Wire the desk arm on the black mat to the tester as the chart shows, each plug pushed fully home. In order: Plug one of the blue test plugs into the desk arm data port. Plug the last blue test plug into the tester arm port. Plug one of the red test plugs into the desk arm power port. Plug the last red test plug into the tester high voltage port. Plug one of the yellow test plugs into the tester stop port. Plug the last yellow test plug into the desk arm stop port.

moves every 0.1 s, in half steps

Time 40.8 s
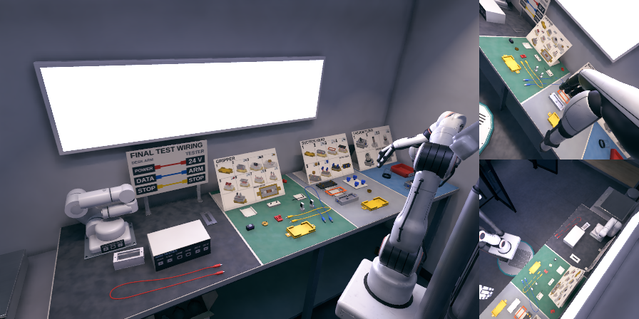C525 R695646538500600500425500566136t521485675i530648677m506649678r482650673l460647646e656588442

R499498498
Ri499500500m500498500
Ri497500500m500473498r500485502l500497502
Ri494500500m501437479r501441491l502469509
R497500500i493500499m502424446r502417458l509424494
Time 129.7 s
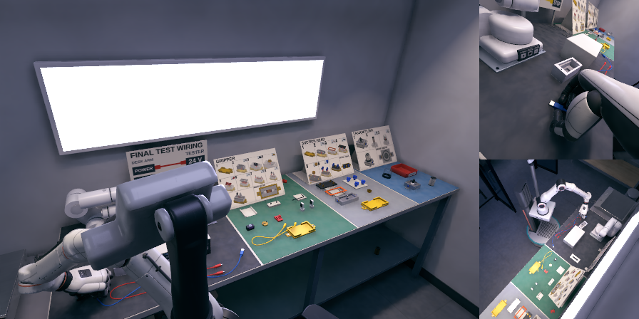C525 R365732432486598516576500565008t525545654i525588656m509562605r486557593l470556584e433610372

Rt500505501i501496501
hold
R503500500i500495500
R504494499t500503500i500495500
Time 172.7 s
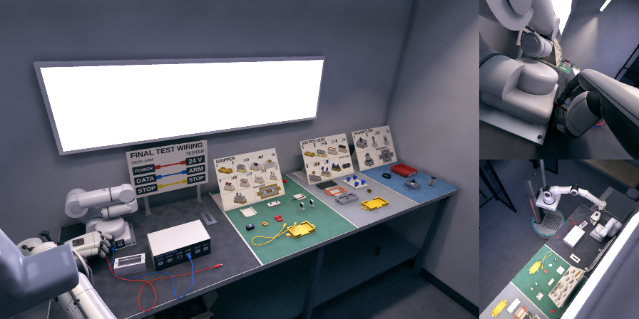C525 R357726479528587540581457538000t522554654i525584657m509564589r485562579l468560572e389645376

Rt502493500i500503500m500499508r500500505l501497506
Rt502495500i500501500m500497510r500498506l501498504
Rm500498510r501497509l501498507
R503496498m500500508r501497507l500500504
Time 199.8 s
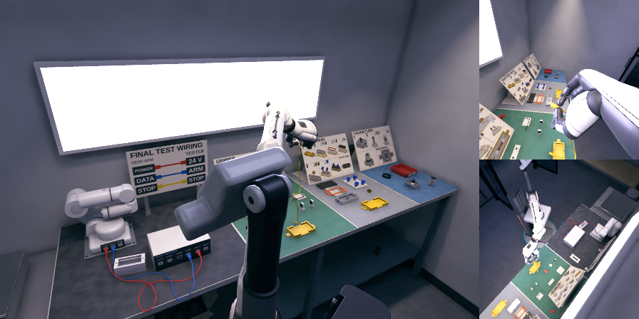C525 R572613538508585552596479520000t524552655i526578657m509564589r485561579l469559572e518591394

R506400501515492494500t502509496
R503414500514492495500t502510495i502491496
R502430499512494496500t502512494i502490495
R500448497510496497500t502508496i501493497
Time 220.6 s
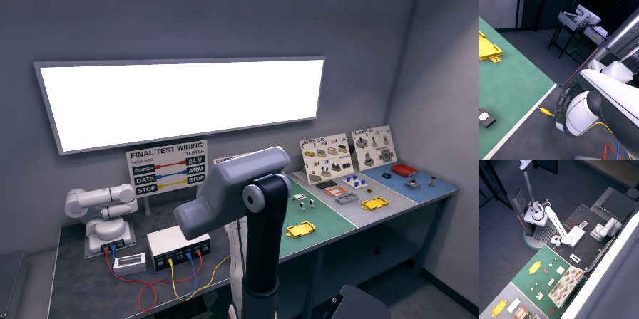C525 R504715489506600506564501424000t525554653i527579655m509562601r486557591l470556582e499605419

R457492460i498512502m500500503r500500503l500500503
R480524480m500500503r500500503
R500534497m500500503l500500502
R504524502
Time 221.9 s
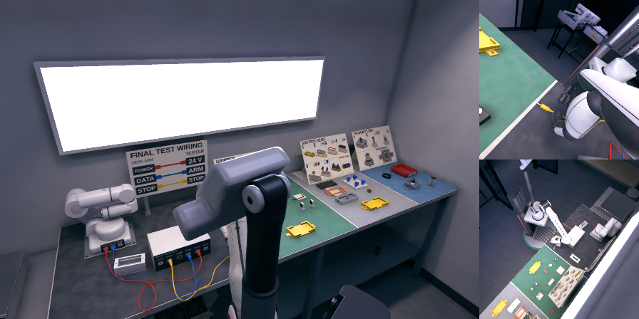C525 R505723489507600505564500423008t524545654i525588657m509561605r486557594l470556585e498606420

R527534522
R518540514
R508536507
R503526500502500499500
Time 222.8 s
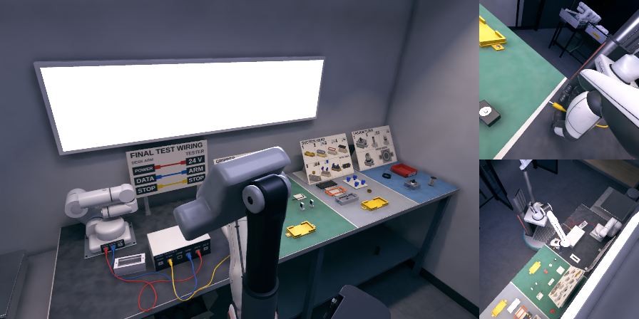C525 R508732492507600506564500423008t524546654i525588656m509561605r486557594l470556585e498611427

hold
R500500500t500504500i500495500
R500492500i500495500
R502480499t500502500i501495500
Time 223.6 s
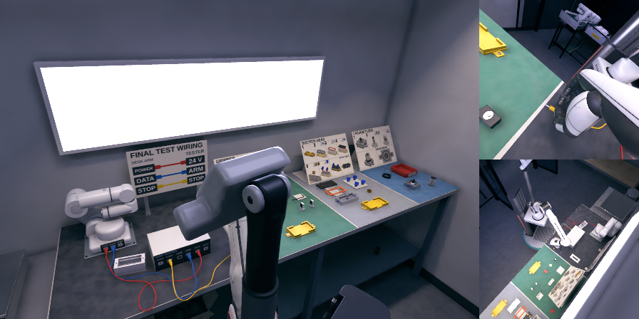C525 R508725492507600506564500423000t524554655i527577657m509561605r486557594l470556585e499608423

R500484497t500504500
Rt500500499i500499500
Rt501506497i502493497m499500498r500500498l500500498
R502498499t502512494i503487493m500500495r500500496l501500496
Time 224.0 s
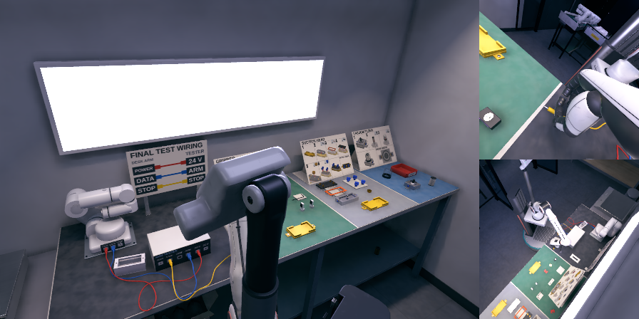C525 R508723492507600506564500423000t524556655i526575657m509561605r486557594l470556585e499608423

Rt502517491i503484490r500500496
Ri502484490m500500495r500500496l501501496
Ri501485490m500500495r500500496l501501496
Rt502513493i502487492m500500497l500500498
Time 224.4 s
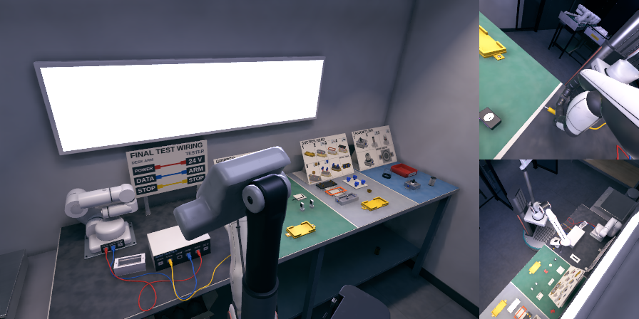C525 R508723492507600506564500423000t524559653i527573656m509562598r486557588l470557579e499608423

Rt502503497i501498496m500500503r500500502l501499502
Rt501491500i499510499m500500507r500501505l501498504
Rt500487502i497514501m500501508l500498504
Ri498512502m500500503r500500503l500500503
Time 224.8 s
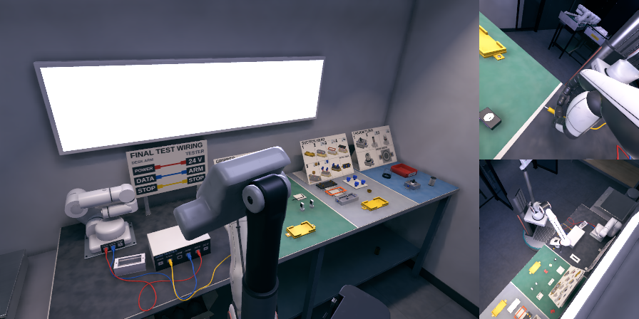C525 R508723492507600506564500423000t525551653i527582655m509562604r486558591l470555582e499608423

Rt500494501i498506501m500500502r499500502
Rl500501502
Rr500500501
hold
hold
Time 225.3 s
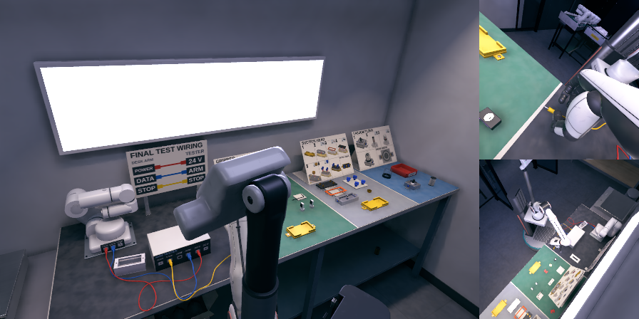C525 R508723492507600506564500423008t525545654i525588657m509561605r486557594l470556585e499608423

R499504498
R499512498500502500500
R500522500
R500530500500502500500
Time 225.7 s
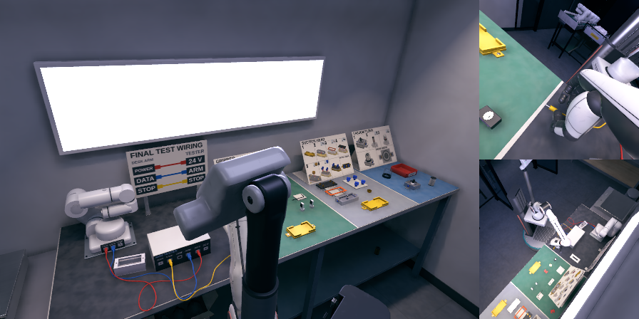C525 R508726492507600505563500423008t525545654i525588657m509561605r486557594l470556585e499609424

R500530497
R502524499
R500518497
R500510497501500502500
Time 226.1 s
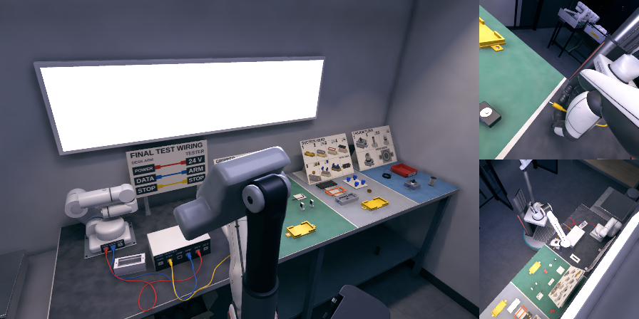C525 R508732492507600505563500422008t525545654i525588656m509561605r486557594l470556585e498612427

R500502497
hold
R500500500
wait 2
Rt500505500i501496500
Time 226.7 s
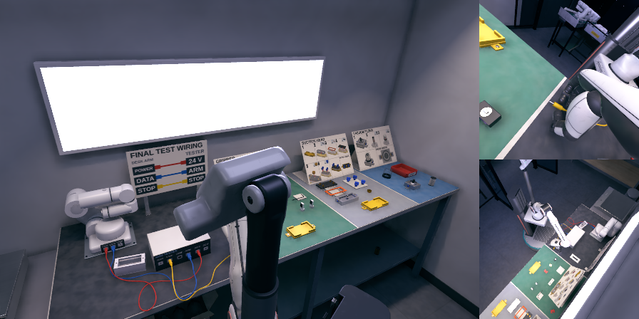C525 R508732492507600506563500422008t525546654i525588656m509562605r486557594l470556585e499612427

hold
Ri501496500
Rt500503500i500496500
Ri500496500
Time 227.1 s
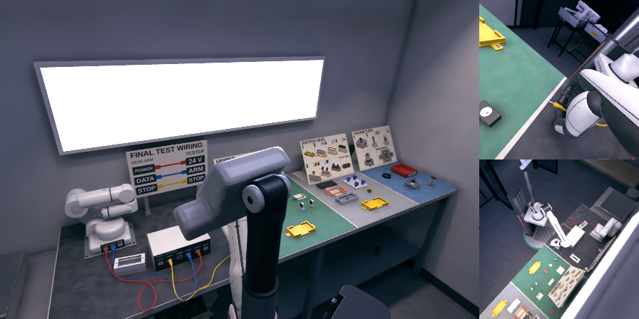C525 R508732492507600506563500422000t525551654i526582656m509562605r486557594l470556585e499612427

Rt500503500i500496500
Rt500503500i500496500
R500498497t500502499i500498499l500500499
Rt501508496i501492496m500500496r500500497l500500497
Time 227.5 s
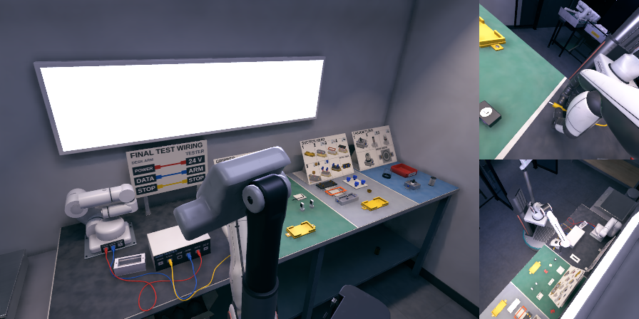C525 R508732492507600506563500422000t524552655i526581656m509561605r486557594l469556584e499612427

Rt502514492i503487492m500499495r500500496l501500496
Rt502515492i503486492m500500495r500500496l501501496
Rt502516492i503485492m500500495r500500496l501501496
Rt502515493m500500495r500500496l501501496
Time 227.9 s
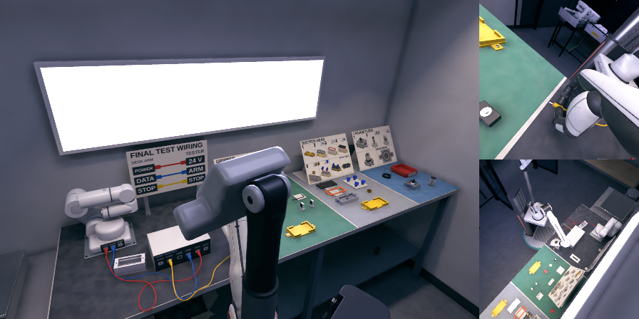C525 R508732492507600506563500422000t525554653i527579656m509561598r486557588l470557579e499612427

Rm500500496r500501496l501501497
Rm500500496r500501496l500501497
Rm500500496r499501496l500501497
R502494499m500500496r499501496l500501497
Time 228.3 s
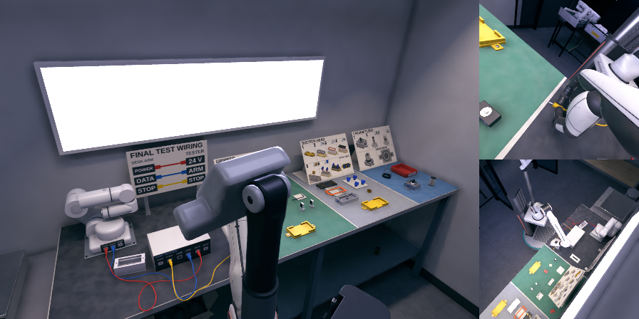C525 R508732492507600506563500422000t525554653i527579656m509561593r486558583l470558575e499612427

R502490499
R500484497m500502498r500502498l500501498
R500476497
R500470497
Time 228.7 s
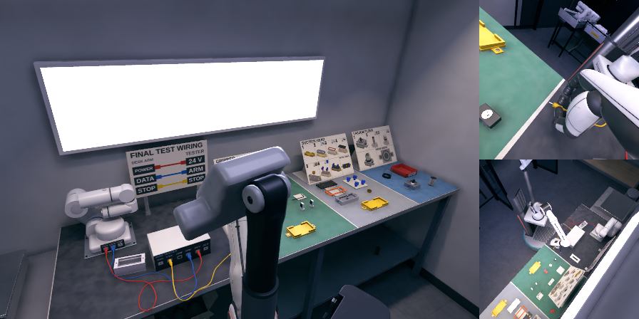C525 R508728492507600506563500422000t525554653i527579656m509563590r486560580l469559573e499610425

R502466499m500501499r499502499
R500468497
R500474497
R499484498
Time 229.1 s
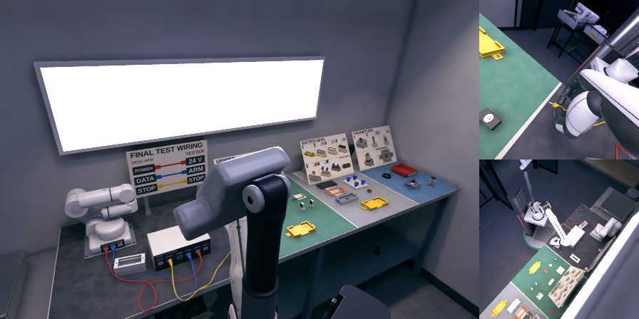C525 R508722492506600506563500422000t524554653i527579656m509564589r485561580l469559572e500608423

R500492500
hold
hold
R502498473498498501500
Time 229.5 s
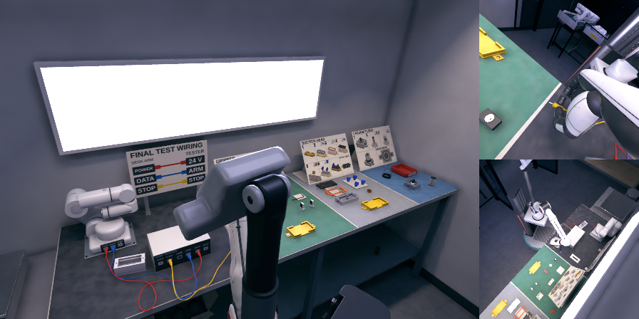C525 R508722492507600506563500422000t524554653i527579656m509564589r485561580l469559572e499608423

R504496445498494501500
R501492417498490501500
R496488398498488501500
R487486390498486501500
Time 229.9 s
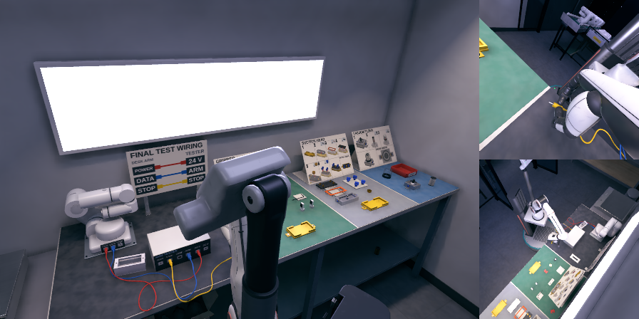C525 R508720473505600505569501428000t525554653i527579656m509564589r485561580l469559572e501599410

R479486386497484502500
R469484388497484502500
R461482392497482502500
R452478396496480501500
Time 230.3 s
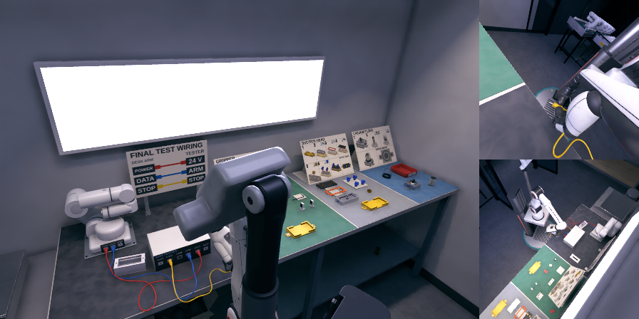C525 R500717449502600506579502438000t525554653i527579656m509564589r485561580l469559572e503590389

R444474402496478501500
R436468408495476504500
R429466415496476505500
R419462425498476507500
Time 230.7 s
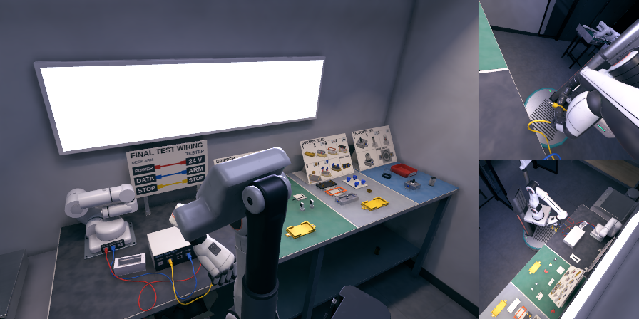C525 R486710429500600506589503454000t524554653i527579656m509564589r485561580l469559572e508587372

R414458435499474506500
R409454448498472507500
R404452462498472507500
R399450475499470508500
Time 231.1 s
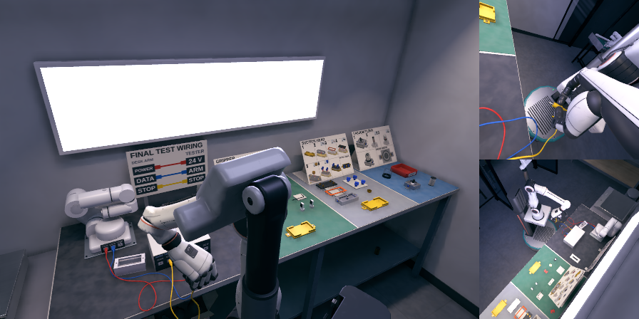C525 R465699419495600507596506474000t524554653i527579656m509564589r485561580l469559572e512587367

R398450487500470510500
R396450501500472510500
R397452512502472509500
R395454523502472509500
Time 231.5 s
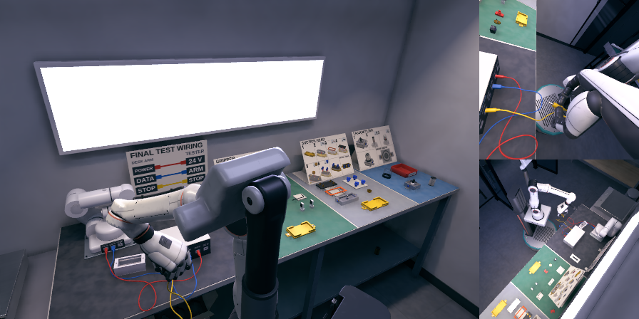C525 R446690419490599506599511493000t524554653i527579656m509564589r485561580l469559572e506587370

R396458535503474510500
R399464545503476510500
R402468553502476513500
R405476561502476513500
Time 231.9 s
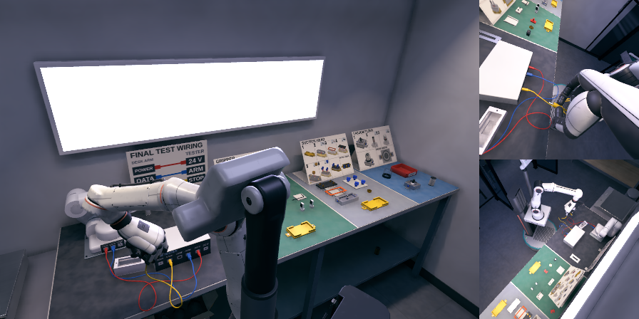C525 R420682430482598504597518514000t524554653i527579656m509564589r485561580l469559572e494589375

R407484567504478512500t503514493r500500499
R411496571504480512500
R415504576504482512500
R418516581502484513500
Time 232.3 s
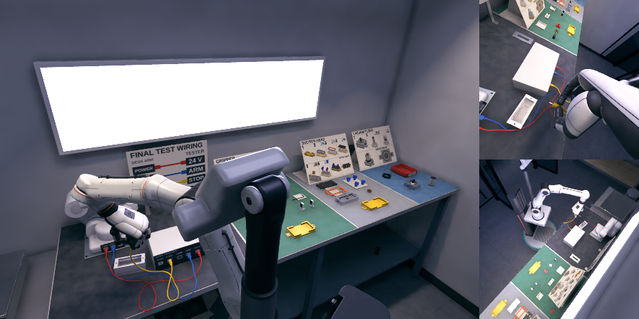C525 R400682445475597502593523528000t525554653i527579656m509564589r486561579l469559572e480594383

R423530580501486512500
R431546579503488510500
R436560575503490510500
R446574565503492510500
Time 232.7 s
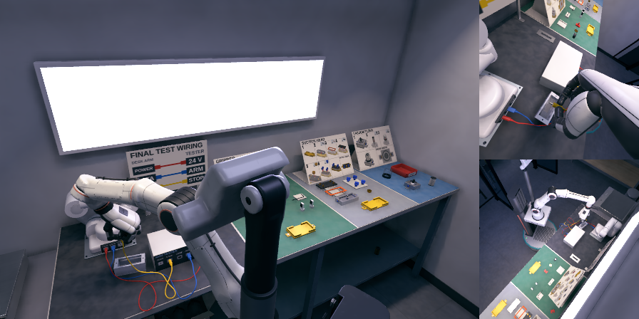C525 R385694461470596499589528535000t525554653i527579656m509564589r486561579l469559572e466604393

R453584555502494509500
R467586542502496509500
R478580531
R489564518
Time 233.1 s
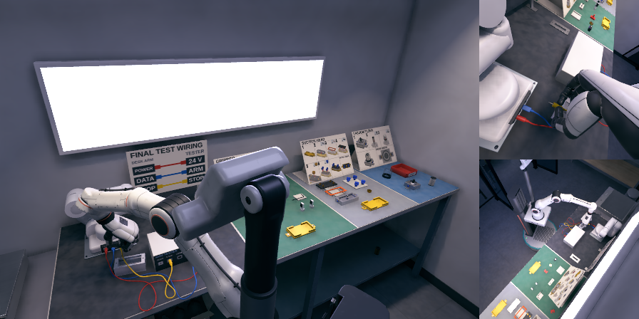C525 R379711469468595498588531537000t525554653i527579656m509564589r486561579l469559572e458614400

R494548509
R498528504
R500510503
hold
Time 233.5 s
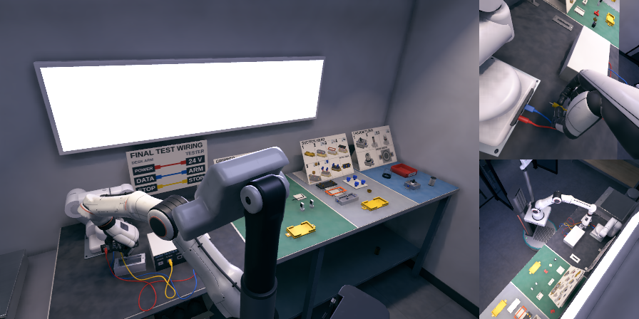C525 R377718470467594499587531537000t525554653i527579656m509564589r486561579l469559572e456616401

R503500500
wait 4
R503498500
R504498502
hold
hold
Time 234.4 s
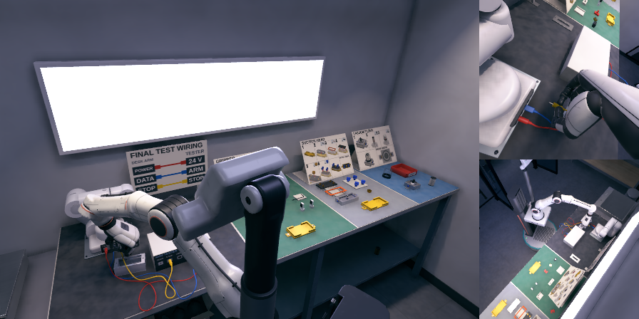C525 R378718470466594499587532537000t525554653i527579656m509564589r486561579l469559572e456616401

hold
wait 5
R497498510
R491498522500498500500
R484504532
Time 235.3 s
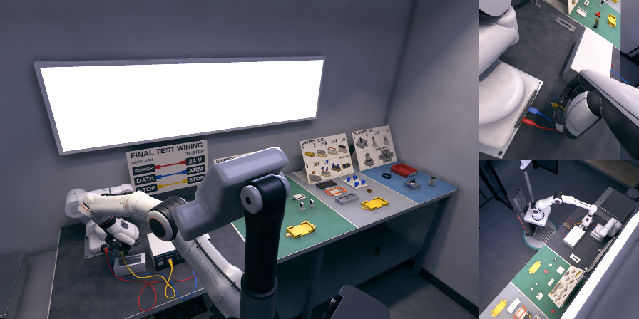C525 R376718473467594499587531538000t525554653i527579656m509564589r486561579l469559572e455618403

R480512537500498500500
R486526528t504514494i503485491
R493534518501498502500
R497530510
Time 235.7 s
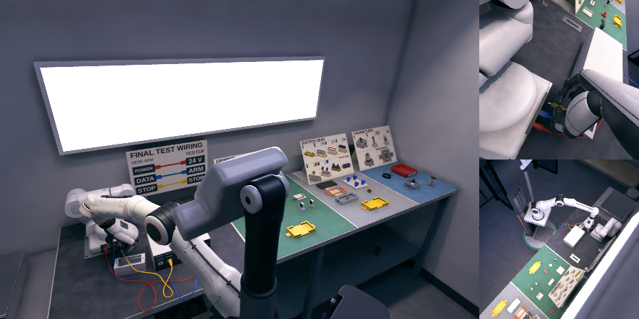C525 R373724479467594498587531539000t526554654i531578656m509564589r486561579l469559572e451626407

R499520506
R498510504
R499500506
R499498506
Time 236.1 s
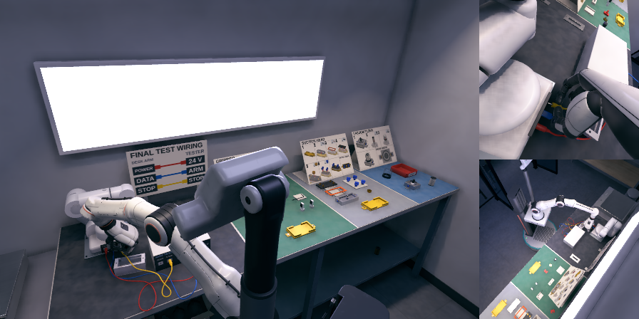C525 R372726480467594498587531539000t526554654i531578656m509564589r486561579l469559572e450628408

R499498508
R497500510i498485490
R497498510
hold
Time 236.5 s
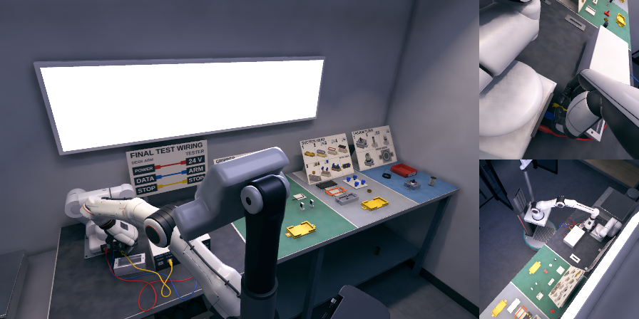C525 R371727481467594498587531539000t524554654i526579656m509564589r486561579l469559572e449630409

Rt506514494i503485491
hold
hold
R504496499
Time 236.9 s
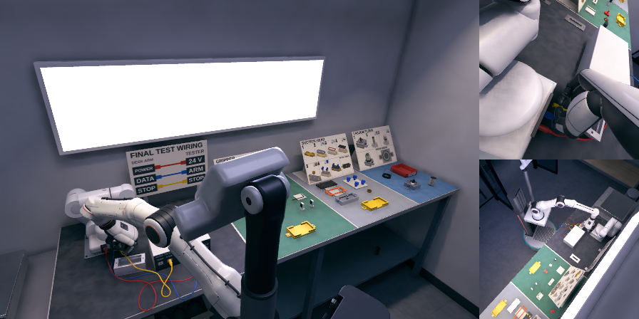C525 R371727481467594499587531539000t524554654i527579656m509564589r486561579l469559572e449630409

R508496494
R508498491
R506496491
R506488491
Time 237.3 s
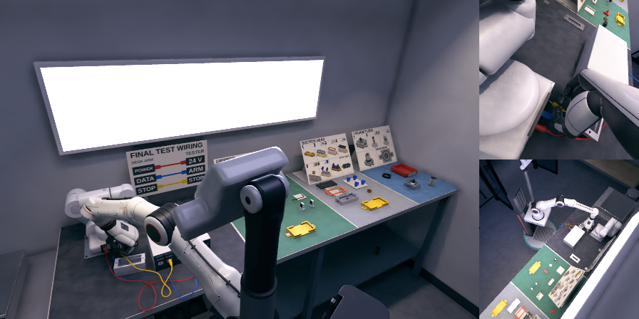C525 R372726480466594499586531539000t527554654i527578656m509564589r486561579l469559572e450627408

R507478492
R507466490
R509460486
R516468475498502501500
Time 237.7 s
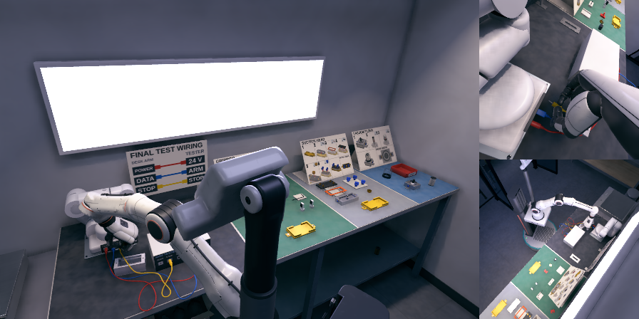C525 R374719477466594499586532539000t527554654i527578656m509564589r486561579l469559572e453623406

R521480464
R521490464500502500500
R517496472t501515493
R510500487499502498500
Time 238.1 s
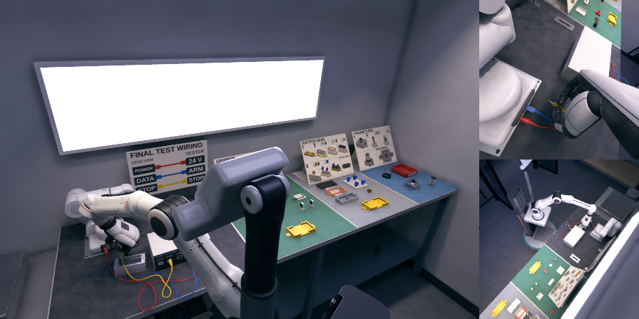C525 R377718470466594499587532538000t527554654i527578656m509564589r486561579l469559572e457616401

R505500496
hold
hold
hold
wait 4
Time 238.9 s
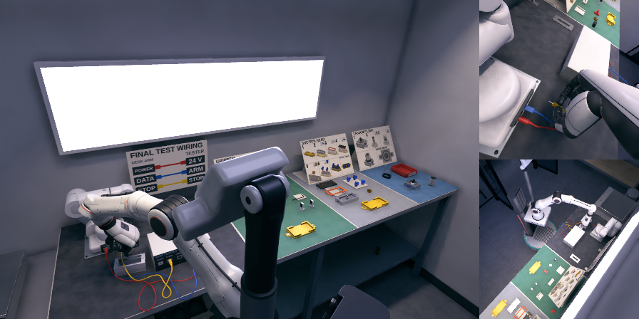C525 R378718470466594499587532537000t526554654i527578656m509564589r486561579l469559572e456616402

R499500508502496499500
R492504519503490500500
R488512527504488502500
R487518530506488501500
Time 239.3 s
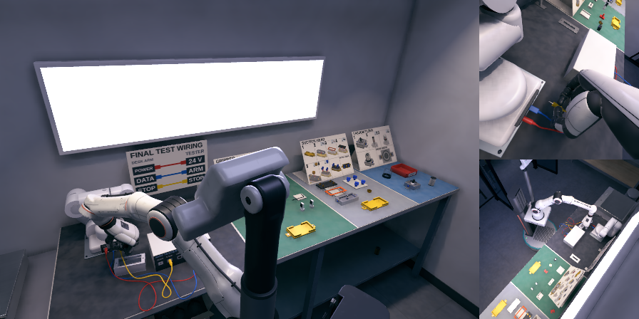C525 R376719474466594498585531543000t526554654i527578656m509564589r486561579l469559572e455618403

R491526524504490499500
R494532515503494500500
R496526511501496502500
R497514510
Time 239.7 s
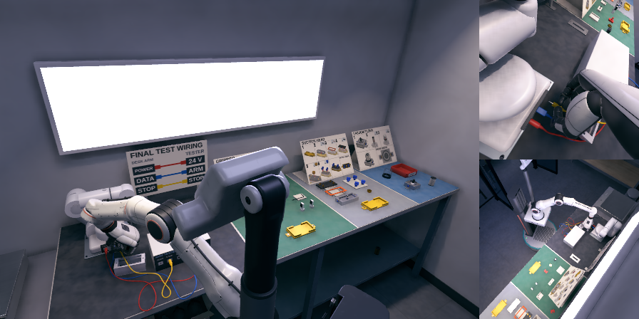C525 R374726478467594498582530548000t526554654i527578656m509564589r486561579l469559572e453623405

R496504511
R496500511
R497500510
R497498510501500502500
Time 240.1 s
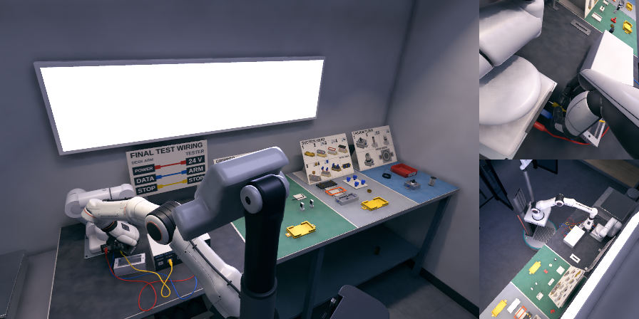C525 R372727480467594498582530548000t526554654i527578656m509564589r486561579l469559572e451625407

R499498508
R500498507
hold
hold
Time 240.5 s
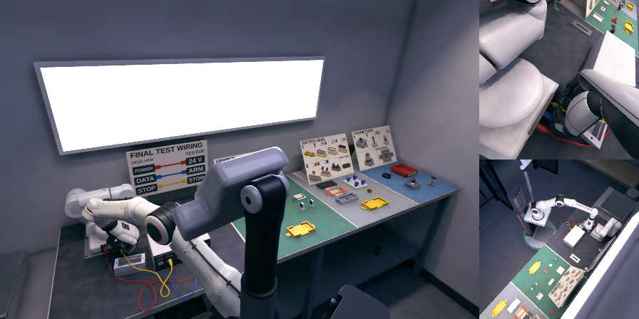C525 R372727482466594498582530548000t526554654i527578656m509564589r486561579l469559572e451626407

R500498500
hold
R500498503
R498498507
R497498510
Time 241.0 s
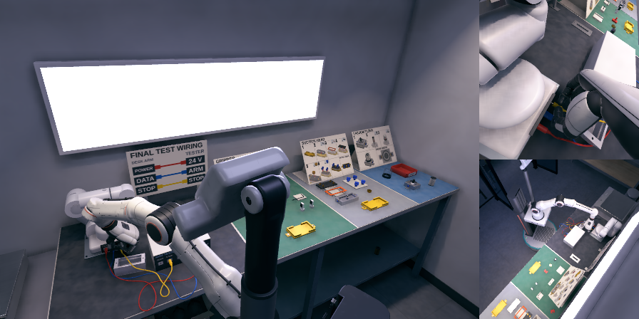C525 R371727482466594498582530548000t526554654i527579656m509564589r486561579l469559572e451627408

R496500511
R497500510
R494496509
R494492509
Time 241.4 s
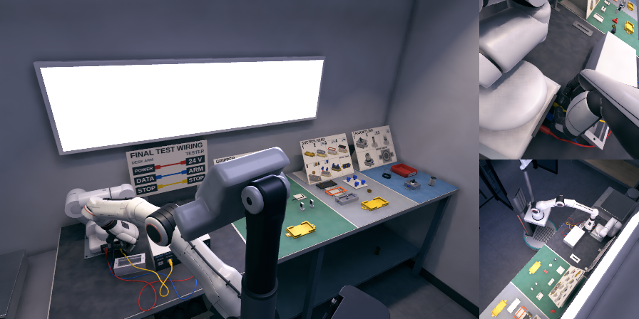C525 R371727483466594498582530548000t525554654i526579656m509564589r486561579l469559572e450628408

R496494511
R496498511
R497500510
R498498507
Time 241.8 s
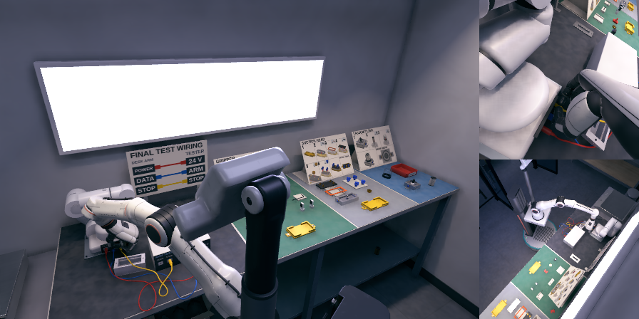C525 R370727484466594498582530548000t525554654i526579656m509564589r486561579l469559572e450629409

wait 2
R499498506
R501498502t502511495i502488493
Rt501504499i501496498
R501498502t500499500i500501500
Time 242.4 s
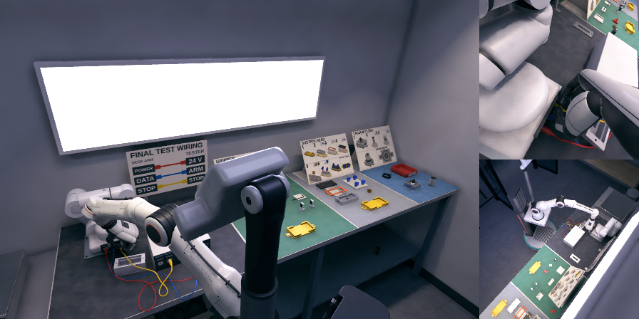C525 R370727484466594499582530548000t525554654i526579656m509564589r486561579l469559572e450629409

Rt500499500i500501500
Rt500498500i500502500
Rt500498500i500502500
Rt500495500i499505500m500499502r500499502l500499502
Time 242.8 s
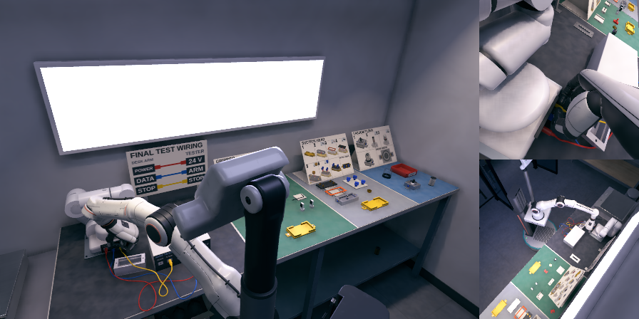C525 R370727485466594499582530549000t525552654i526581656m509564589r486561579l469559572e450629409

Rt500494500i499505500m500499508
Rt499494500m500497510r500497508l501497507
Rt500495501m499498510r500498505l501499504
R502498499t499496501m499500508r500496506l501498508
